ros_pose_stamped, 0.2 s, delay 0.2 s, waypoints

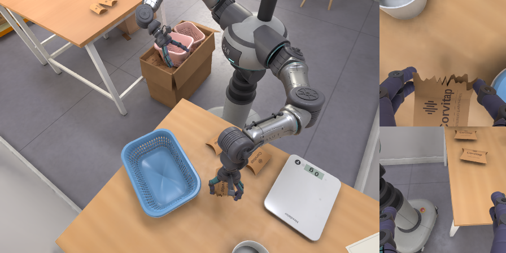R 313 -46 185, -32 74 -59, 90 43 4, 83, tips 0 -50 96, 8 49 97, -8 49 97. L 432 422 119, 25 30 -92, 77 -64 0, 52, tips 0 34 96, 8 -29 97, -8 -30 97. Camera 569 508 699, -24 -47 -85, -86 50 -3
right_pose: {position: {x: 0.3128, y: -0.0457, z: 0.1845}, orientation: {x: -0.470, y: -0.759, z: -0.258, w: 0.370}}
right_gripper: {position: 0.0832}
right_thumb: {thumb_x: 0.0000, thumb_y: -0.0498, thumb_z: 0.0961}
right_index: {index_x: 0.0076, index_y: 0.0490, index_z: 0.0969}
right_middle: {middle_x: -0.0076, middle_y: 0.0490, middle_z: 0.0969}
left_pose: {position: {x: 0.4317, y: 0.4220, z: 0.1194}, orientation: {x: -0.888, y: -0.415, z: -0.181, w: 0.084}}
left_gripper: {position: 0.0519}
left_thumb: {thumb_x: 0.0000, thumb_y: 0.0337, thumb_z: 0.0961}
left_index: {index_x: 0.0076, index_y: -0.0291, index_z: 0.0972}
left_middle: {middle_x: -0.0076, middle_y: -0.0299, middle_z: 0.0968}

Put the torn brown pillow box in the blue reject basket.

right_pose: {position: {x: 0.3133, y: -0.0454, z: 0.1849}, orientation: {x: -0.469, y: -0.759, z: -0.258, w: 0.370}}
left_pose: {position: {x: 0.4568, y: 0.3861, z: 0.1402}, orientation: {x: -0.904, y: -0.369, z: -0.201, w: 0.080}}
left_gripper: {position: 0.0372}
left_thumb: {thumb_x: 0.0000, thumb_y: 0.0234, thumb_z: 0.0959}
left_index: {index_x: 0.0076, index_y: -0.0228, index_z: 0.0969}
left_middle: {middle_x: -0.0076, middle_y: -0.0220, middle_z: 0.0965}
